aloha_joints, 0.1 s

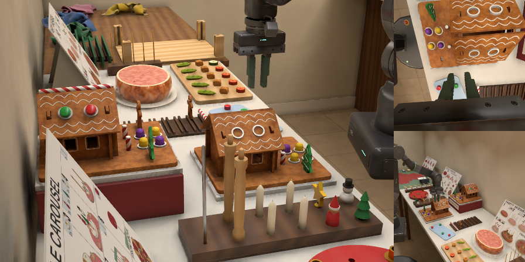R joints -22 21 98 1 60 -85, 455 91 189, 0 2 -100, 96 28 0, 20. Torso joints 435. Base. Camera 562 1266 580, 3 -91 -40, -100 -3 0
[-0.379, 0.372, 1.709, 0.017, 1.054, -1.483, 0.18, 0.435, 0.000, 0.000, 0.000]

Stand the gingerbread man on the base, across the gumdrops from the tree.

[-0.249, 0.446, 1.628, 0.008, 1.062, -1.610, 0.18, 0.435, 0.000, 0.000, 0.000]
